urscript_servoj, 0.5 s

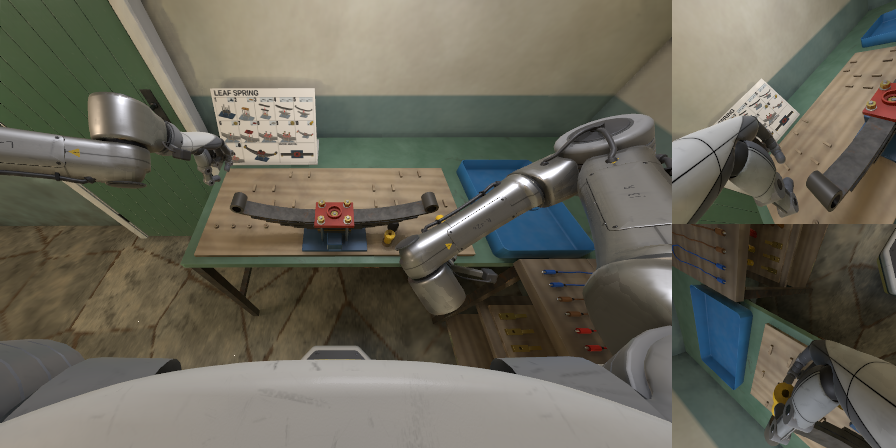R joints 74 48 -111 141 -162 116 125, 453 -293 191, 95 -30 5, -4 -27 -96, 16, tips 16 29 122, 18 72 123, 7 49 68, -11 47 60. L joints 101 87 -122 131 44 -33 71, 573 300 279, 0 0 -100, -94 34 0, 11, tips 16 -31 122, 18 -71 123, 7 -47 80, -11 -43 71. Torso joints 804. Base. Head 0 55. Camera 127 0 691, 57 0 -82, 0 -100 0
servoj([1.2895, 0.8428, -1.9298, 2.4622, -2.8189, 2.0228, 2.1825]) # right
rq_move(217) # right
set_thumb([0.016, 0.029, 0.122]) # right
set_index([0.018, 0.072, 0.123]) # right
set_middle([0.007, 0.049, 0.068]) # right
set_ring([-0.011, 0.047, 0.060]) # right
servoj([1.7593, 1.5214, -2.1349, 2.2927, 0.7596, -0.5790, 1.2318]) # left
rq_move(227) # left
set_thumb([0.016, -0.031, 0.122]) # left
set_index([0.018, -0.071, 0.123]) # left
set_middle([0.007, -0.047, 0.080]) # left
set_ring([-0.011, -0.043, 0.071]) # left
set_torso([0.804])
set_base([0.000, 0.000, 0.0000])
set_head([-0.0015, 0.9589])

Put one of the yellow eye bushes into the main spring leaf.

servoj([1.3680, 0.7571, -1.9755, 2.3901, -2.7272, 1.9845, 2.3057]) # right
rq_move(254) # right
set_thumb([0.017, 0.045, 0.117]) # right
set_index([0.021, 0.055, 0.116]) # right
set_ring([-0.011, 0.046, 0.061]) # right
servoj([1.7585, 1.5224, -2.1347, 2.2940, 0.7575, -0.5793, 1.2330]) # left
rq_move(226) # left
set_index([0.018, -0.070, 0.124]) # left
set_middle([0.007, -0.047, 0.079]) # left
set_base([0.000, 0.000, -0.0003])
